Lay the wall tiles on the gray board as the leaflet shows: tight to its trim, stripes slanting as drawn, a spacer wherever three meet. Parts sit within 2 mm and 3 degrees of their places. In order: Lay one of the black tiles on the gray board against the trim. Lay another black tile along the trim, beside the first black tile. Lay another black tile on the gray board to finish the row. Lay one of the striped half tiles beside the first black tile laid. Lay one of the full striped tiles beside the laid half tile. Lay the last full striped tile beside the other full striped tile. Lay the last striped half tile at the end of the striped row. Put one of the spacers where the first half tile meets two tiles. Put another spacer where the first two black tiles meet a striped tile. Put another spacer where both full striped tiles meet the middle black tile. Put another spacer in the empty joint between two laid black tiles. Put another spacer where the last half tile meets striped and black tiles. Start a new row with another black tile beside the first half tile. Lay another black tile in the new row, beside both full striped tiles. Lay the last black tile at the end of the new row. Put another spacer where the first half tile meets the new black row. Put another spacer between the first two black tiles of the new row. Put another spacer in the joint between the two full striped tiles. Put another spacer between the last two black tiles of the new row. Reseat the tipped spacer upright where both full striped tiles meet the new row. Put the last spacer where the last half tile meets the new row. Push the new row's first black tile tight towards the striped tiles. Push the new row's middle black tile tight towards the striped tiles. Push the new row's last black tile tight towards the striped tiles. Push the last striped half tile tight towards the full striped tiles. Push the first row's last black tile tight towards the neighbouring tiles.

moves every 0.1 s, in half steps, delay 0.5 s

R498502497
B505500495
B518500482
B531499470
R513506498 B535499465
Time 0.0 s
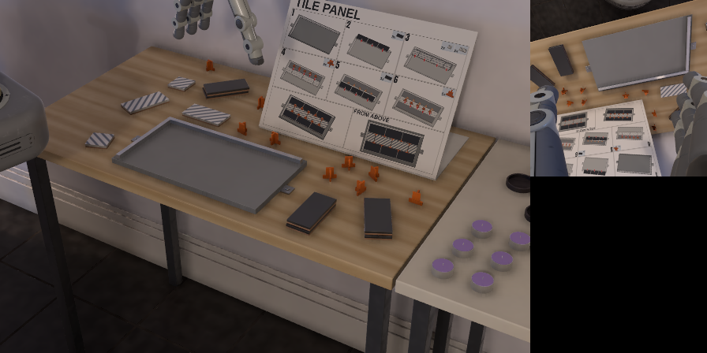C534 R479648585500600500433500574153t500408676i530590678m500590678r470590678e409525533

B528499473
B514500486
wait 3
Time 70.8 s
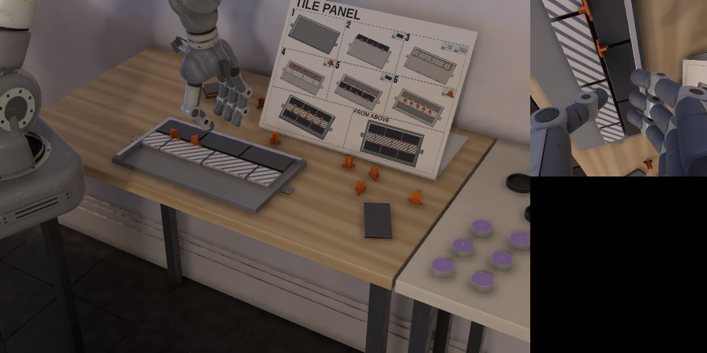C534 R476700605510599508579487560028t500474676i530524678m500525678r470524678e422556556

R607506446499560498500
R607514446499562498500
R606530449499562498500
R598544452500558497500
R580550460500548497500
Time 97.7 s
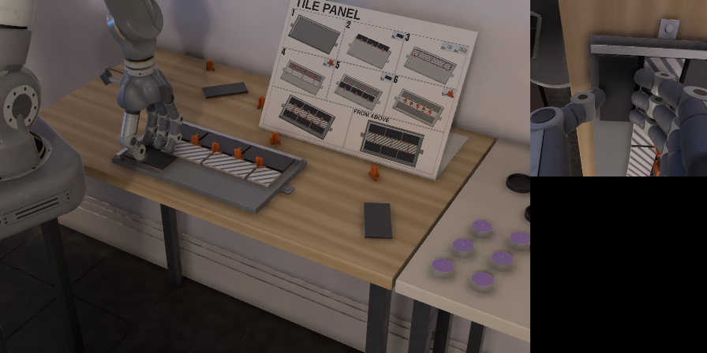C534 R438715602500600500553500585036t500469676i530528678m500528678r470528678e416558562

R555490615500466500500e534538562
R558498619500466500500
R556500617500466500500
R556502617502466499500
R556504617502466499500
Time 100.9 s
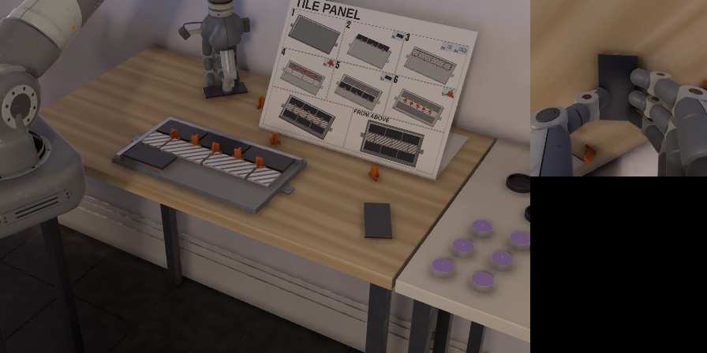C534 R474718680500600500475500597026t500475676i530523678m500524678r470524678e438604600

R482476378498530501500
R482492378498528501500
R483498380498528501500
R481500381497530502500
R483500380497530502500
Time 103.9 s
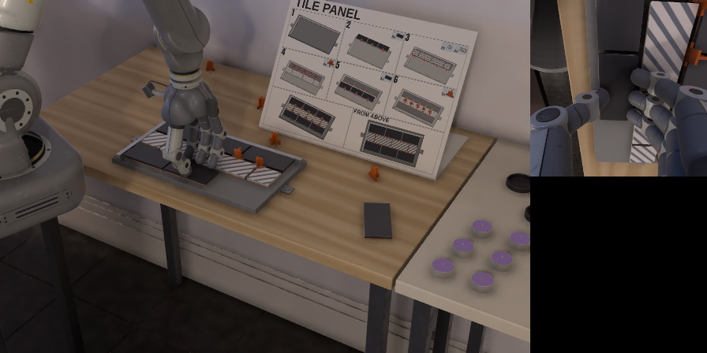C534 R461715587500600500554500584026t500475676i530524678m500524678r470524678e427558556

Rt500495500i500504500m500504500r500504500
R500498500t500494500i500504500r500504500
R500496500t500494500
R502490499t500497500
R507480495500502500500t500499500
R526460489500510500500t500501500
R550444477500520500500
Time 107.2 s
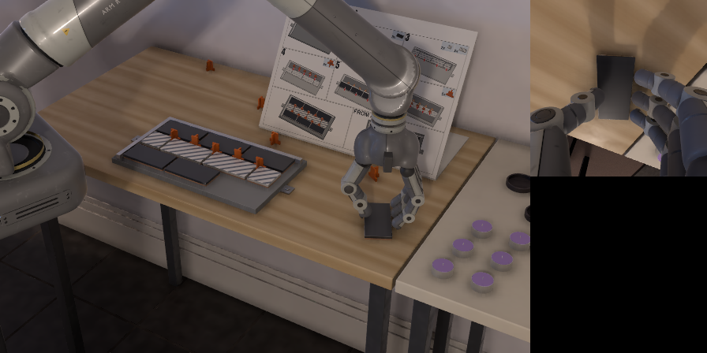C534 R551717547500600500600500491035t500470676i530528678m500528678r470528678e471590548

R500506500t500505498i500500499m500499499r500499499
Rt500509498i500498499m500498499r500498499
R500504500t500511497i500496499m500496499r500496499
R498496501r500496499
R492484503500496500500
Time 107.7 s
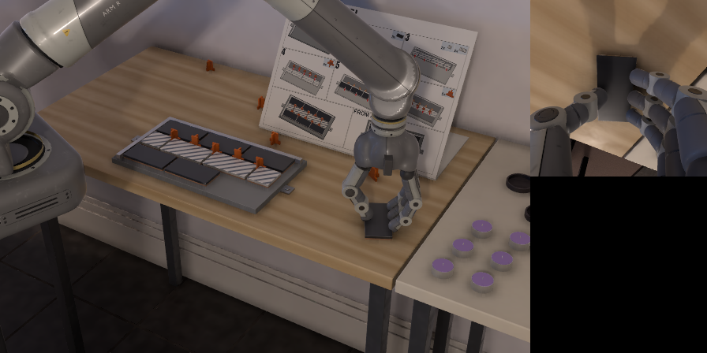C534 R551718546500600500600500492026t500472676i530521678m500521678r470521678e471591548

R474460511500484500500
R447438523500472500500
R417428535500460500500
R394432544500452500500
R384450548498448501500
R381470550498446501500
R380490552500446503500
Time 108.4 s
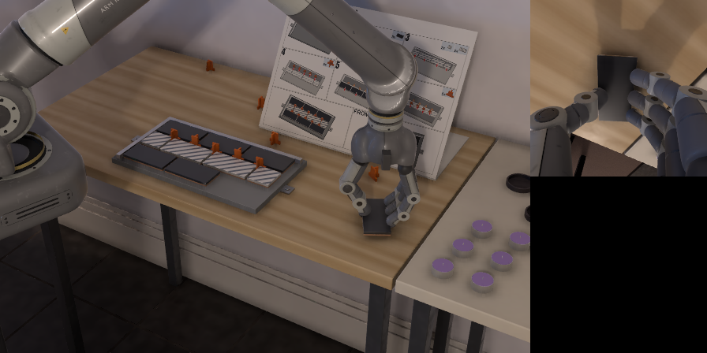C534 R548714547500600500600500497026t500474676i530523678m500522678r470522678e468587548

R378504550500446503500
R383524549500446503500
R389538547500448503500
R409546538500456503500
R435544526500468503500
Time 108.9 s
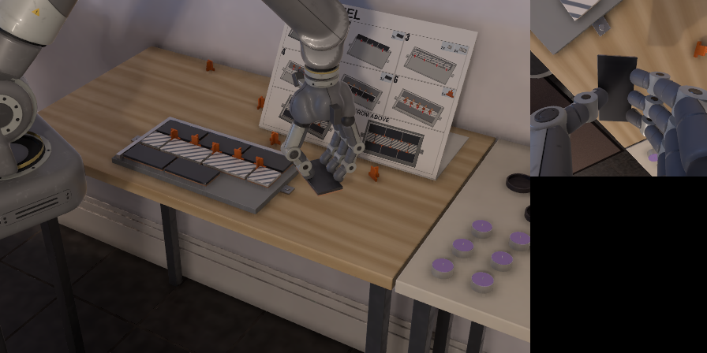C534 R520699559501600500591499541026t500474676i530523678m500523678r470522678e446565546

R466532514501482502500
R486518505500492500500
R497506500500498500500
R500500500
hold
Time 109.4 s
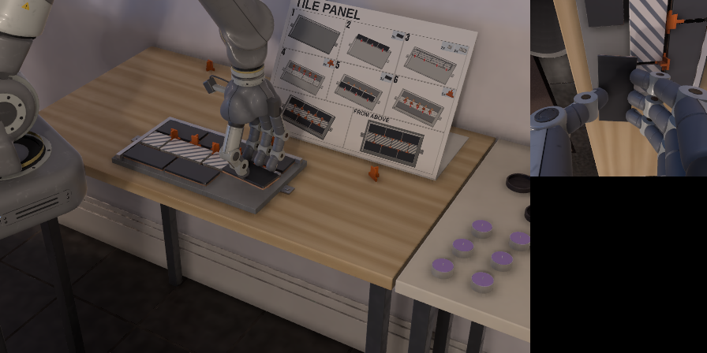C534 R489707571501600500561500580026t500474676i530523678m500523678r470522678e435559547

hold
R498502501
R498506501
R498514501
R498518501
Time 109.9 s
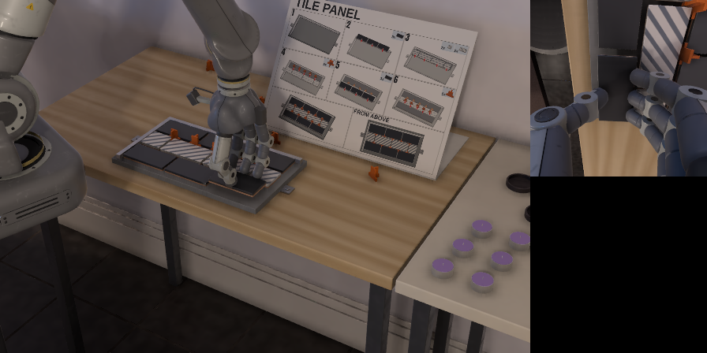C534 R484711573500600500553500585026t500474676i530523678m500523678r470522678e436560548

R500512500
hold
hold
hold
R500502500t500509497
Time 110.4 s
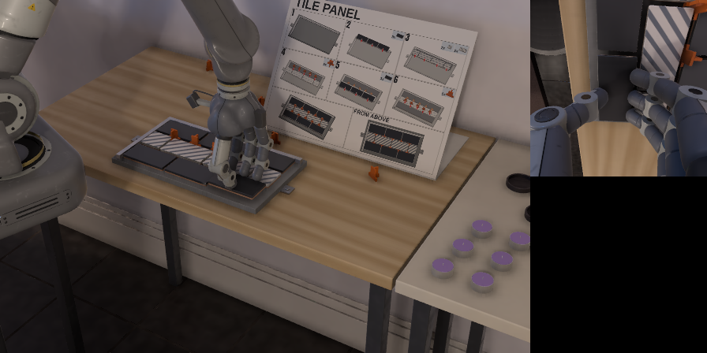C534 R484714573500600500553500585026t500474676i530523678m500523678r470522678e437560549

Rt500506498i500498499m500498499r500498499
Rt500500499i500502500m500502500r500502500
Rt500496500i500505500m500505500r500505500
R500498500i500505500m500505500r500506500
R500496500m500504500r500504500
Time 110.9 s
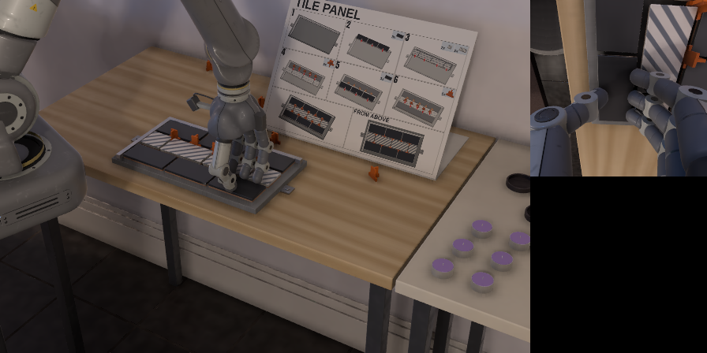C534 R484715573500600500553500585026t500474676i530523678m500523678r470522678e438561550

R503490500
R508480501500502500500
R530460504502508499500
R553444506506516498500
R583442510509522499500
R608450514510526497500
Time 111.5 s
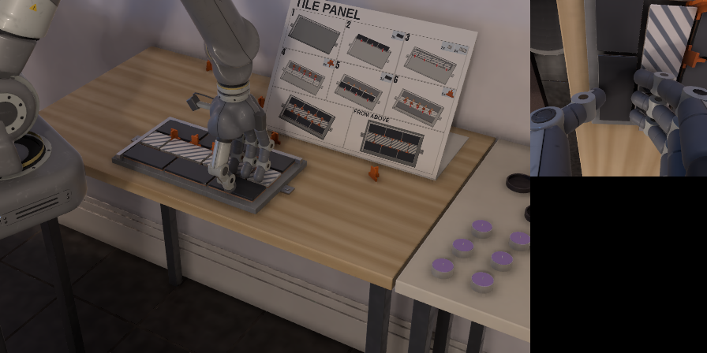C534 R484714573500600500553500585034t500471676i530528678m500528678r470528678e438561550

R622470516510528497500
R625490517510530497500
R624504515511530495500
R622514516511528492500
R619530516511528492500
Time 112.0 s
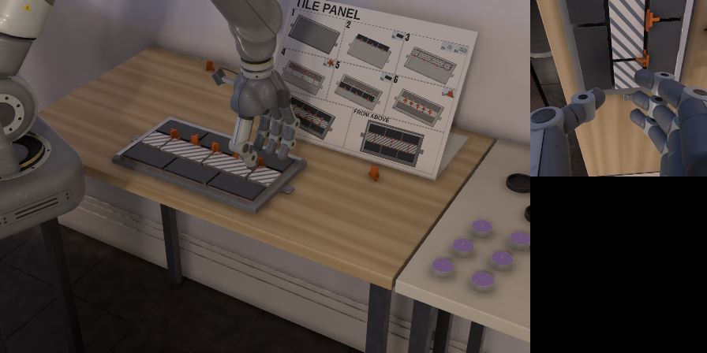C534 R499701575502600505564495576035t500470676i530528678m500528678r470528678e436559546

R615546516509528491500
R594552514509524491500
R566548510507518493500
R534534503505510494500
R513520501
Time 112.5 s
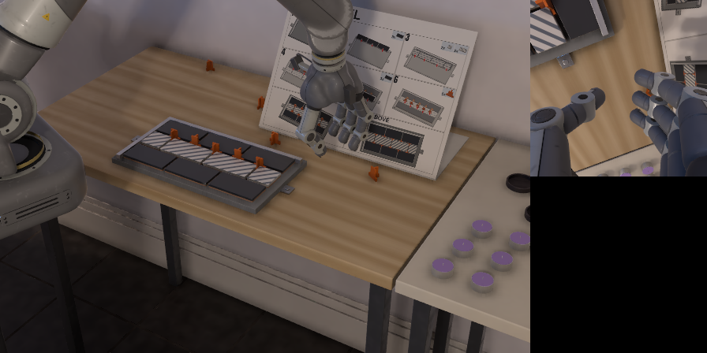C534 R534701581508599513583486555035t500470676i530528678m500528678r470528678e452570548

hold
hold
hold
hold
R500510500t500508500i500492500m500492500r500491500
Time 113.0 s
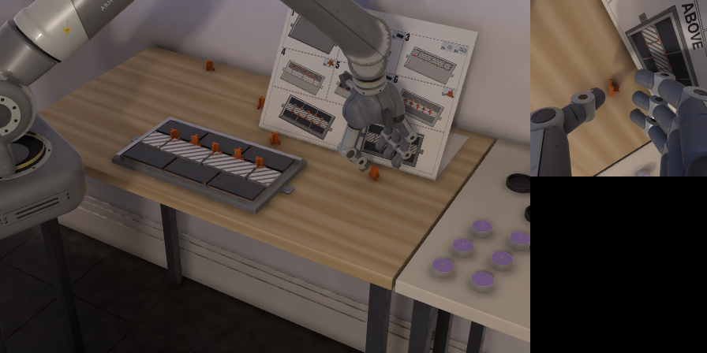C534 R553712584514598517590480539035t500470676i530528678m500528678r470528678e466586551

R500518500t500511500i500488500m500488500r500488500
R497522500t500512500i500488500m500488500r500488500
R497518500t500501500i500499500m500499500r500499500
R499512498t500504499i500498499m500498499r500497499
R500504500500498500500t500501500i500499500m500499500r500499500
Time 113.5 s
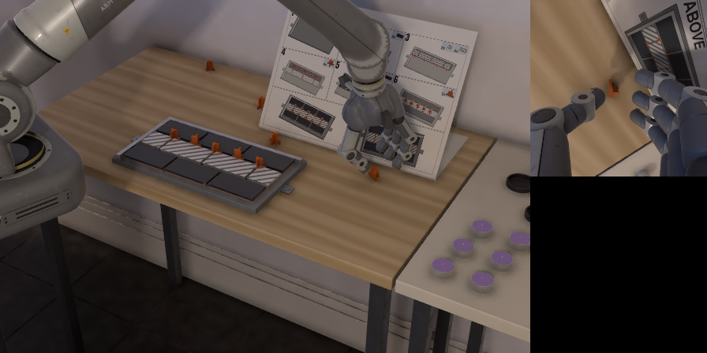C534 R553713584515597517590479539035t500470676i530528678m500528678r470528678e466586551

Rt500504499i500497499m500497499r500497499
Rt500505498i500496499m500496499r500496499
Rt500507498i500496499m500496499
R500498500t500505498
R498490501m500496499r500498500
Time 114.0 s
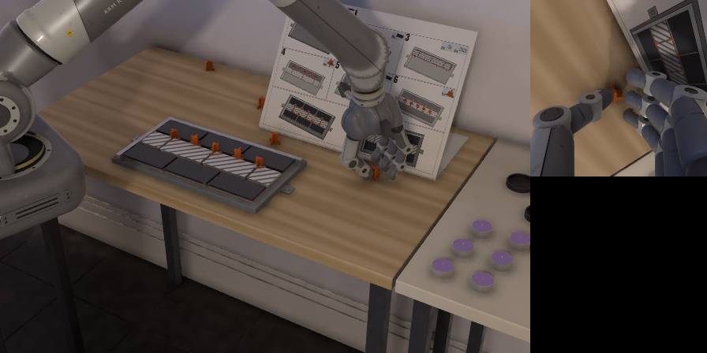C534 R553718583515597517590479539015t500480675i530518678m500518678r470517678e468588551

R491480501i500499500m500494499
R470460506498496501500m500494498
R446440514498490501500t500504499
R416430520498486501500i500499500
R393432525500484503500
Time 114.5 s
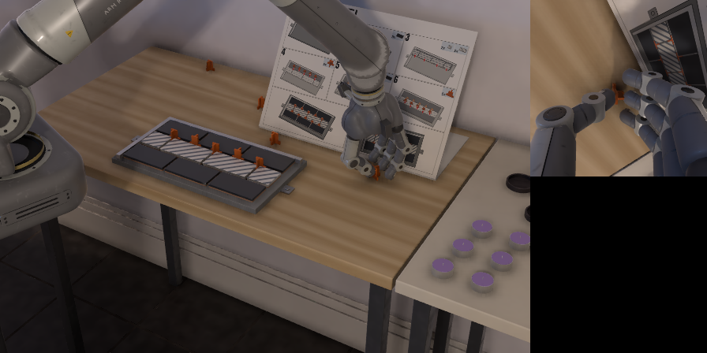C534 R553717584515597517589479540010t500484674i530513677m500517678r470513677e468588551

R379448530498482504500m500494498r500499500
R376470529496482505500
R376486529496480505500
R376496529498480504500
R376500529498482504500
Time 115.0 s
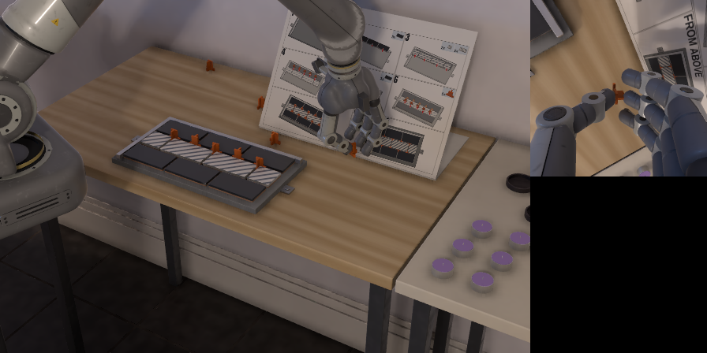C534 R538703587513597518586480547009t500484675i530512677m500516678r470512677e458576550

R374500531498482504500
R376500529496482505500
R378502528496482505500
R377506531498482504500
R377512531498482504500
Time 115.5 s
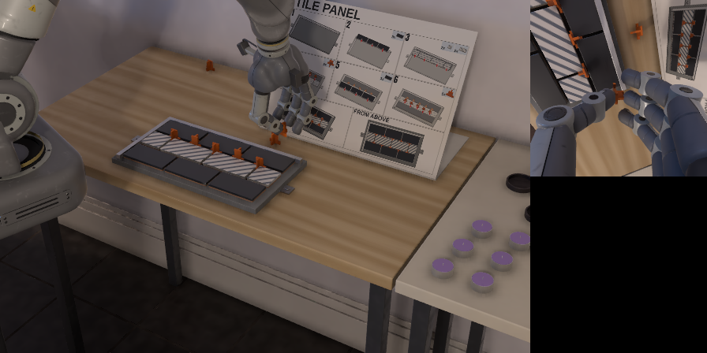C534 R503697595508598518576482562009t500484675i530512677m500516678r470511677e438560548

R379526530498480504500
R387540527498482504500
R407546522498486504500
R433546516498488501500
R464534508
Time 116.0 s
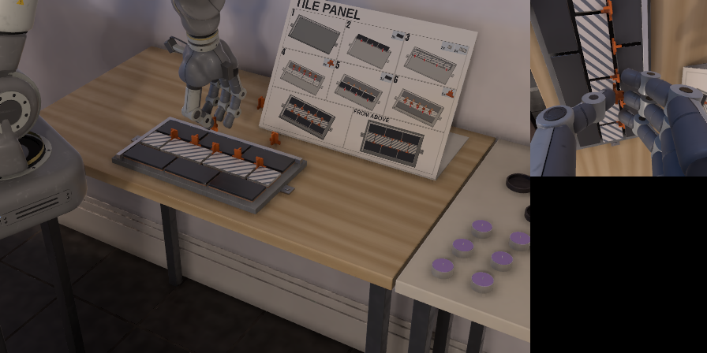C534 R468698602503599517565485575009t500484675i530512677m500516678r470511677e422554547

R487518502501498502500
R497506500
hold
hold
R500502500498500501500
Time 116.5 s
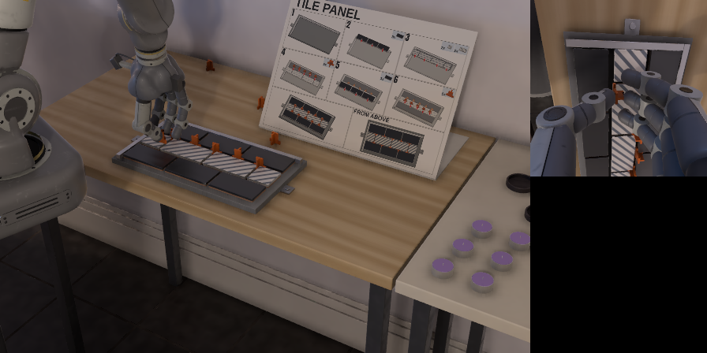C534 R443709608499599514554488584009t500484675i530512677m500516678r470511677e418555554

R500506497497500502500
R500514497497500502500
R500518500m500493498
R501512502
hold
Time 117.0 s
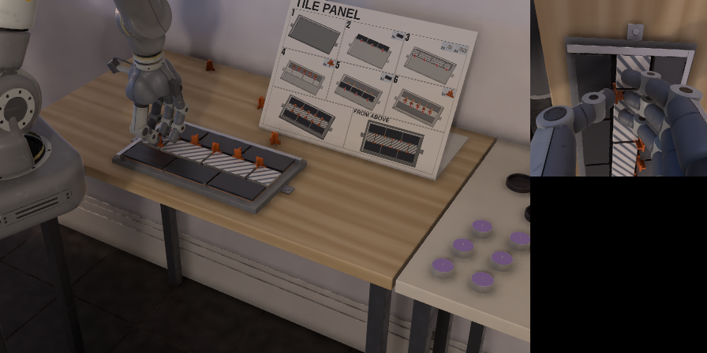C534 R442710608499599515553488584009t500484675i530512677m500516678r470511677e420556556

hold
R499500498t500503499m500494498
R500502500t500501500m500498500
Rt500499500i500501500m500501500r500501500
Rt500498500i500503500m500502500r500503500
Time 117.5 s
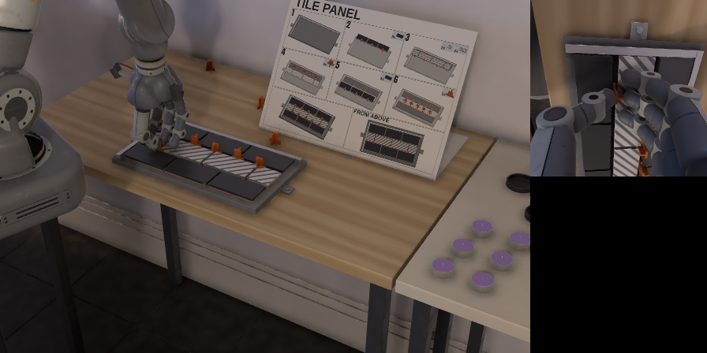C534 R442714608497599513554491584009t500484675i530512677m500516678r470511677e422558559

R500498500t500496500i500504500m500503500r500504500
R500496500t500496500i500504500m500504500r500504500
R502490499i500504500m500502499r500506500
R507480500i500504501r500505501
R524464503502502499500t500498501i500504501r500504501
R547452508502504496500
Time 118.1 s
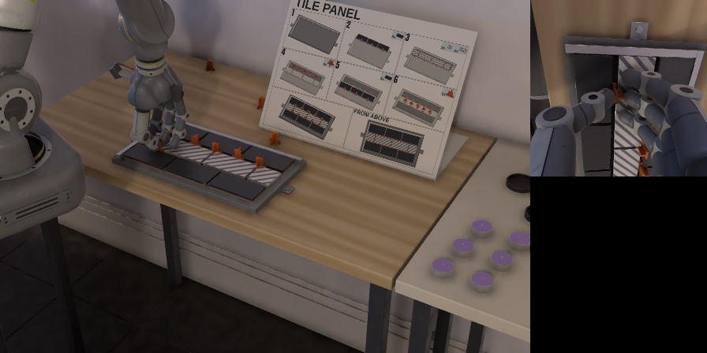C534 R442714608497599513554491584012t500483675i530512677m500518679r470512677e422558559

R574462511501504494500
R596480518501504494500t500499500r500501500e517510510
R606496518501506494500e532518521
R607500519501506492500
R608500517501506492500
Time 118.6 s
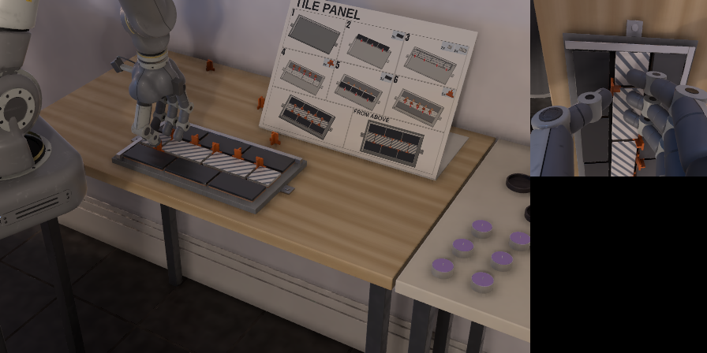C534 R444709608498599514554490583018t500479675i530518677m500520678r470519678e420556555

R608502517501506492500
R608510517503506490500
R600520517504506492500
R581534514503506493500
R557540511501504494500
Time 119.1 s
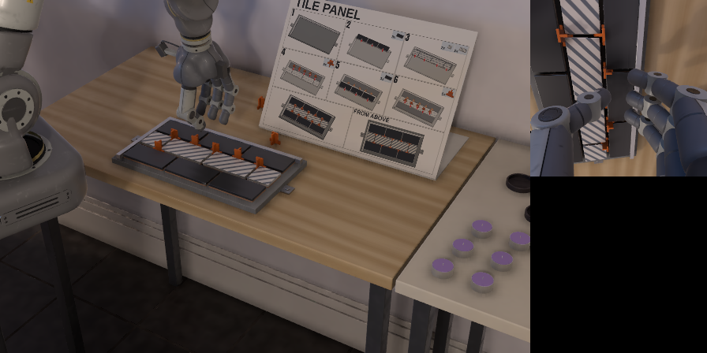C534 R470704613504599515557486581020t500478676i530520678m500520678r470520678e426558557

R529532506
R510518500502500496500
hold
R498502501
hold
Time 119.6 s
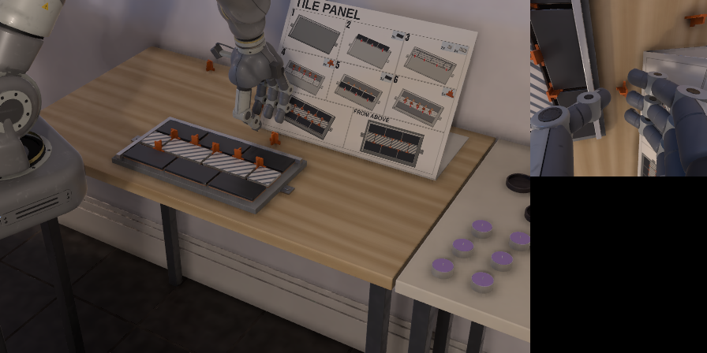C534 R498708618511598516561481577020t500478676i530520678m500520678r470520678e439568564

hold
R497508500
R497518500
R498522501
R500518500
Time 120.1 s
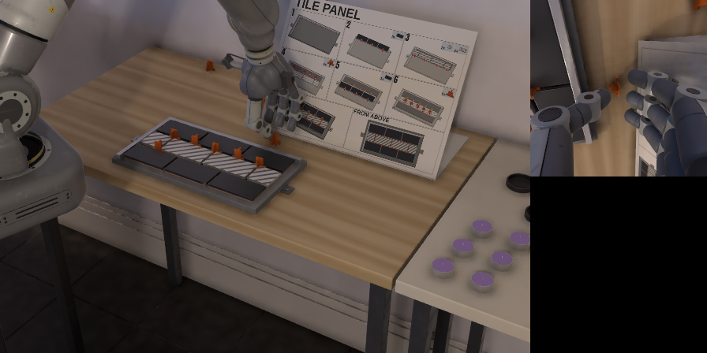C534 R502713619513598516561479577020t500478676i530520678m500520678r470520678e443571566

hold
R500502500
hold
hold
Rt500504500i500497500m500497500r500496500
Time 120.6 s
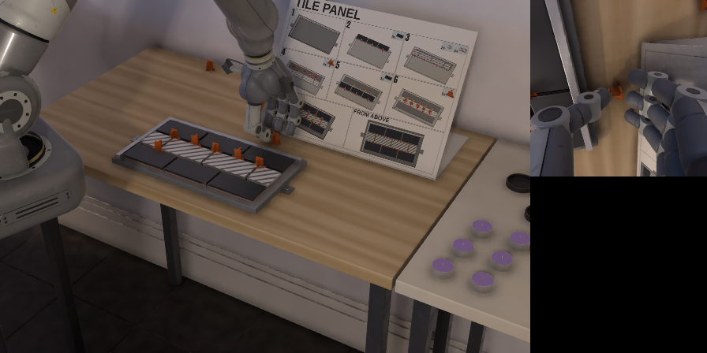C534 R502716619513598516561479577020t500478676i530520678m500520678r470520678e444573567

R500498500t500505500i500496500m500496500r500495500
hold
R500500500t500504500i500496500m500496500r500496500
Rt500501500i500501500m500500501r500499500
Rt500504499i500499500m500499500r500499500
R499492498t500506498i500498500m500497499r500498499
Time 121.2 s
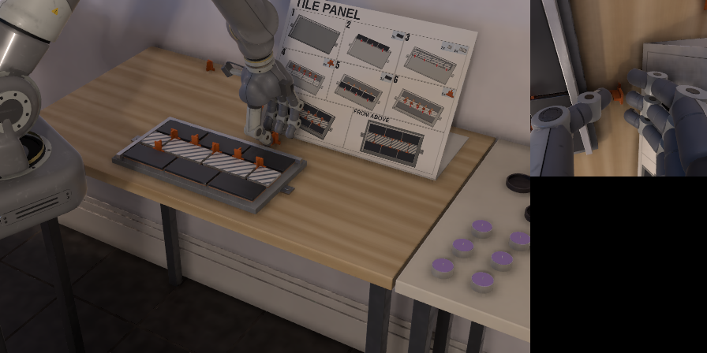C534 R502717619513598516561479577017t500479676i530519678m500519678r470518678e444574567

R493480497500498500500t500507497i500497499m500496498r500497499
R473460490498498501500t500507498i500497499m500494498r500496499
R452442480497496502500
R423442471497494502500
R402454462495494503500i500498500m500493498
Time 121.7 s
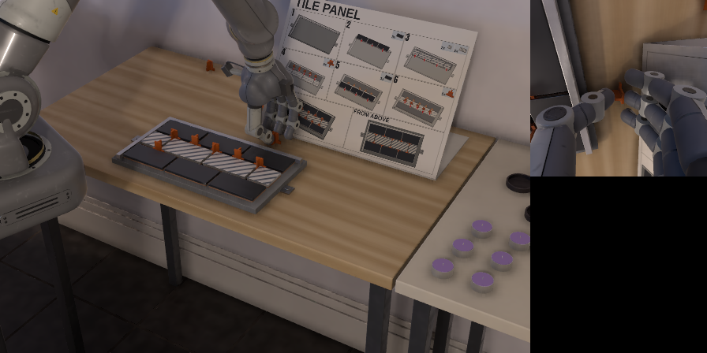C534 R502717619513598516561479577011t500483676i530516678m500517678r470515678e444573567

R389474459493494505500m500492498r500499500
R387492458495494506500t500504498
R389506459495494506500m500494498
R395514459493494505500t500503499i500501500
R415526467495496503500t500502499r500501500
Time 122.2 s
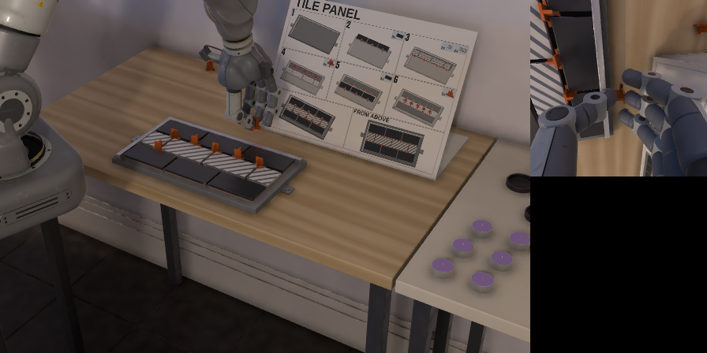C534 R488705613512598515558481579009t500486675i530513677m500518678r470511677e434564561

R439536477495496503500
R466532487
R488518497t500504499m500494498
R496508498
R500502500t500505498i500499500m500493498r500499500
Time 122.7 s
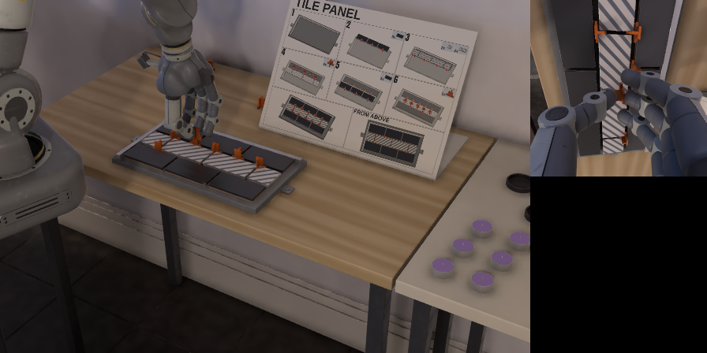C534 R458705601508599511554486583009t500485675i530511677m500517678r470510677e418554553

hold
hold
R500502500498500501500t500503499i500501500m500495498r500501500
R499506498497500502500
R499512498
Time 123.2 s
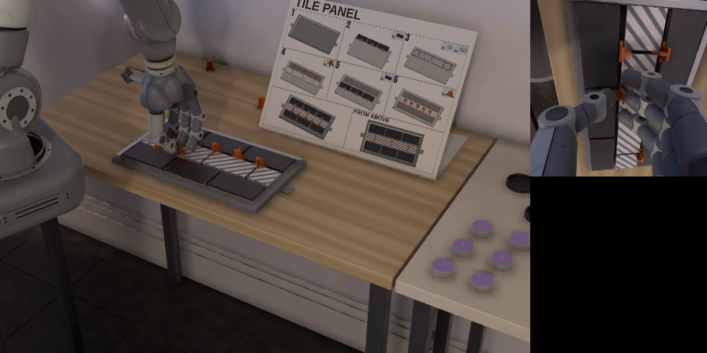C534 R452711599506599510553488584009t500485676i530512677m500517678r470511677e418555555

R500518500m500494498
R500514500
Rt500504499i500499500m500493498r500499500
hold
hold
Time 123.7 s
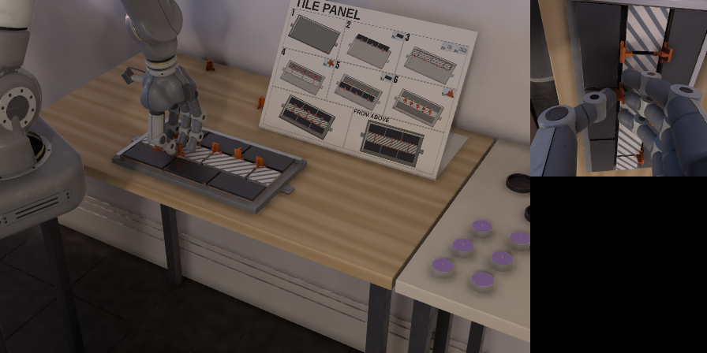C534 R452711599505600508553490584009t500485676i530512677m500517678r470511677e419555556

Rt500503499m500495499
Rt500501499m500499499
Rt500499500i500501500m500501500r500501500
Rt500498500i500503500m500502500r500503500
Rt500497500i500505500m500503500r500505500
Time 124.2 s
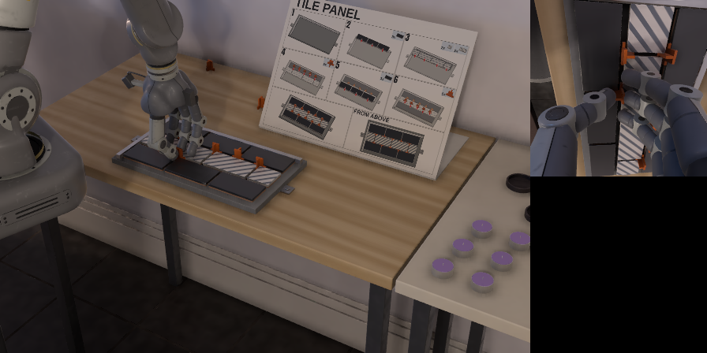C534 R452714599505600508553490584009t500484676i530512677m500516678r470510677e420557558

R500498500t500495500i500505500m500504500r500505500
R501490502t500491500i500509501m500507500r500510501
R503480505i500508501m500505500r500509501
R515462521500500497500i500506501r500507501
R527448542501500494500
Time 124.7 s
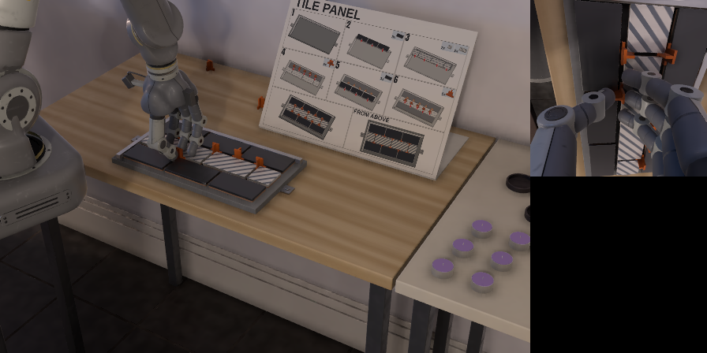C534 R452714599505600508553490584013t500483676i530513677m500518679r470512677e420557558

R537454569503500493500i500502500r500502500
R545472588503498490500
R549490600502498489500
R549498603503498490500
R549500603505498489500
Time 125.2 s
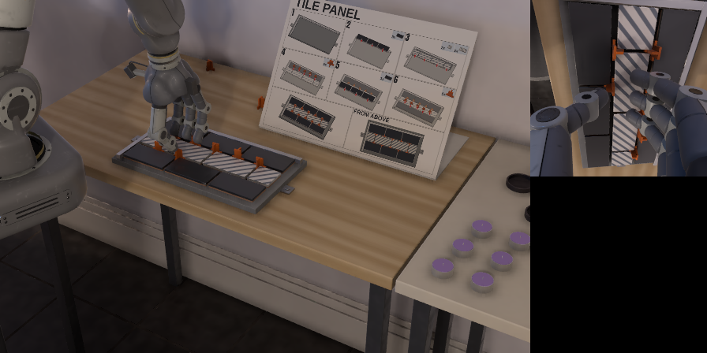C534 R454707602507599509553489584028t500474676i530523678m500525679r470523678e418555556

R555500601503500488500
R559502596503500488500
R565506591505498489500
R577518580506498488500
R580532568506498488500
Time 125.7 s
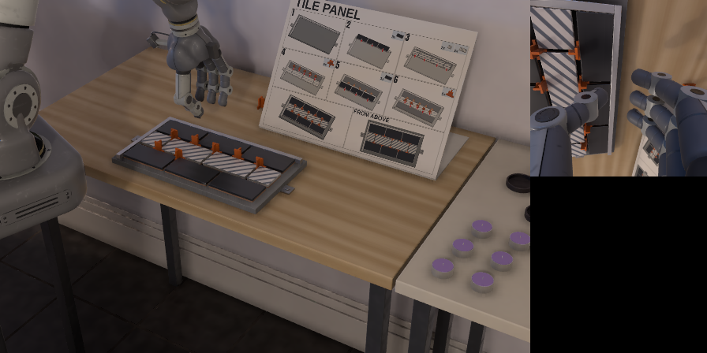C534 R467702628515598511551483584029t500474676i530524678m500525679r470524678e417559565

R569542549505498489500
R553544529
R529532514504500495500
R512520503
hold
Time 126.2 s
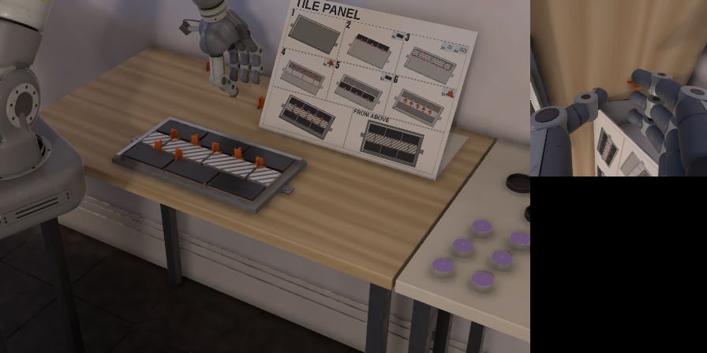C534 R485705654524596514548475584029t500474676i530524678m500525679r470524678e423572582

R502502499
hold
hold
R499508498500498500500t500505499i500496500m500495499r500496500
R499516498t500511499i500489500m500489499r500489500
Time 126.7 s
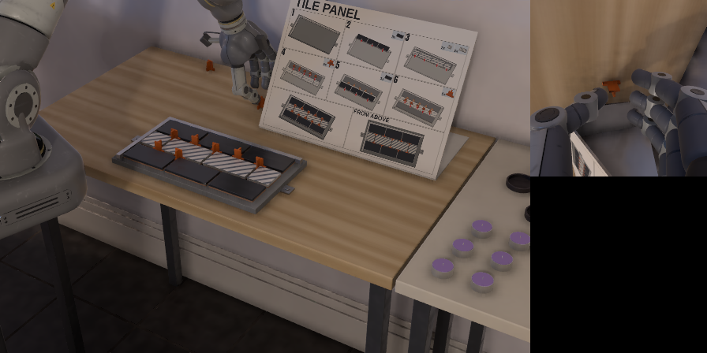C534 R494713660528595516546472584029t500474676i530524678m500525679r470524678e429583590

R499522498500498500500t500503499i500499500m500498499r500499500
R499518498t500502500i500498500m500498500r500498500
R499510498t500504500i500495500m500496500r500496500
Rt500504500i500495500m500496500r500495500
Rt500504500i500495500m500501500r500495500
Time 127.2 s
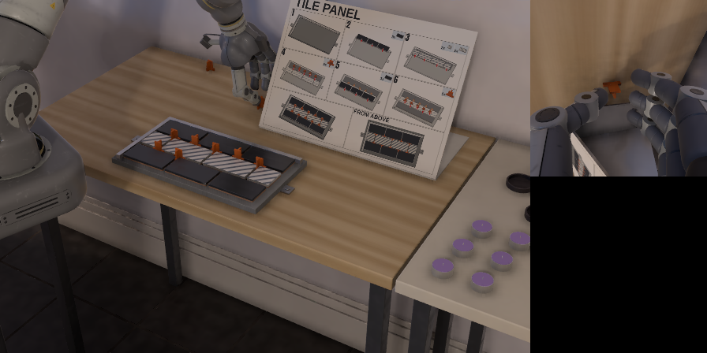C534 R495715660529594516546472584024t500476676i530523678m500523678r470522678e429583590

Rt500501499i500501499m500499499r500501499
R499492498500498500500t500503498i500500499m500496498r500500499
R495480496500494500500t500505498i500499499m500494498r500499499
R480458485498482501500
R462442468498470504500
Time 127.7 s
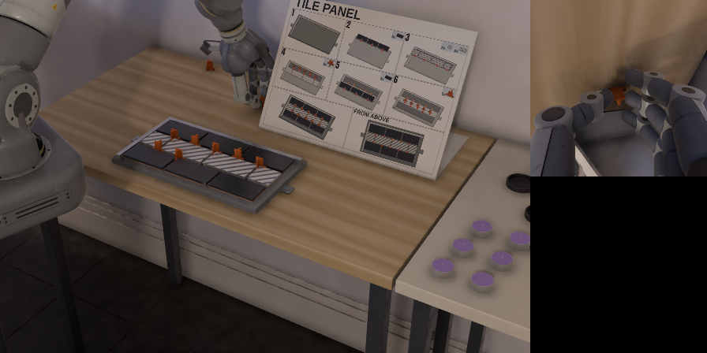C534 R494718660529594517545472585014t500481676i530515678m500518678r470515678e430585591

R448438444498456504500i500499500m500494499r500499500
R440448423495444503500i500499500r500499500
R445468412493440505500
R454488408493440505500t500505498i500499500r500499500
R464498408493444505500m500493498
